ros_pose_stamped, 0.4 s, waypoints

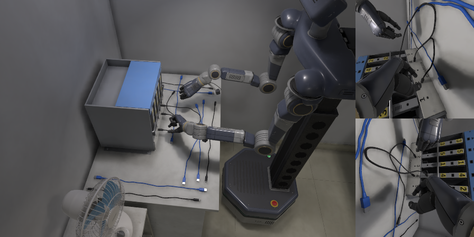R 556 -153 98, 55 -32 -77, 55 84 4, 9, tips 14 29 125, 15 64 125, 6 44 74, -10 40 66, -22 39 60. L 605 75 78, 79 3 -61, -6 100 -2, 9, tips 16 -29 124, 16 -62 125, 7 -43 71, -10 -41 63, -22 -40 57. Base. Camera 437 957 1234, 9 -63 -77, -99 -12 -2
right_pose: {position: {x: 0.5562, y: -0.1532, z: 0.0985}, orientation: {x: 0.275, y: 0.901, z: -0.079, w: 0.327}}
right_gripper: {position: 0.0095}
right_thumb: {thumb_x: 0.0145, thumb_y: 0.0293, thumb_z: 0.1247}
right_index: {index_x: 0.0154, index_y: 0.0636, index_z: 0.1254}
right_middle: {middle_x: 0.0058, middle_y: 0.0439, middle_z: 0.0741}
right_ring: {ring_x: -0.0099, ring_y: 0.0400, ring_z: 0.0661}
right_little: {little_x: -0.0217, little_y: 0.0386, little_z: 0.0600}
left_pose: {position: {x: 0.6053, y: 0.0755, z: 0.0784}, orientation: {x: -0.031, y: 0.896, z: 0.003, w: 0.443}}
left_gripper: {position: 0.0087}
left_thumb: {thumb_x: 0.0163, thumb_y: -0.0290, thumb_z: 0.1244}
left_index: {index_x: 0.0156, index_y: -0.0624, index_z: 0.1255}
left_middle: {middle_x: 0.0066, middle_y: -0.0430, middle_z: 0.0710}
left_ring: {ring_x: -0.0100, ring_y: -0.0409, ring_z: 0.0629}
left_little: {little_x: -0.0216, little_y: -0.0401, little_z: 0.0572}
base: {forward: 0.0000, left: 0.0000, turn_left: 0.000}

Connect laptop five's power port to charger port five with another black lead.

right_pose: {position: {x: 0.4862, y: -0.1784, z: 0.1121}, orientation: {x: 0.467, y: 0.827, z: -0.141, w: 0.280}}
right_gripper: {position: 0.0096}
right_thumb: {thumb_x: 0.0146, thumb_y: 0.0297, thumb_z: 0.1244}
right_index: {index_x: 0.0148, index_y: 0.0636, index_z: 0.1256}
right_middle: {middle_x: 0.0057, middle_y: 0.0440, middle_z: 0.0741}
right_ring: {ring_x: -0.0099, ring_y: 0.0402, ring_z: 0.0656}
right_little: {little_x: -0.0215, little_y: 0.0386, little_z: 0.0600}
left_pose: {position: {x: 0.5636, y: 0.1474, z: 0.0907}, orientation: {x: -0.193, y: 0.897, z: 0.072, w: 0.391}}
left_gripper: {position: 0.0088}
left_thumb: {thumb_x: 0.0151, thumb_y: -0.0294, thumb_z: 0.1244}
left_index: {index_x: 0.0154, index_y: -0.0638, index_z: 0.1256}
left_middle: {middle_x: 0.0066, middle_y: -0.0440, middle_z: 0.0745}
left_ring: {ring_x: -0.0100, ring_y: -0.0399, ring_z: 0.0659}
left_little: {little_x: -0.0212, little_y: -0.0396, little_z: 0.0588}
base: {forward: -0.0001, left: 0.0000, turn_left: 0.000}
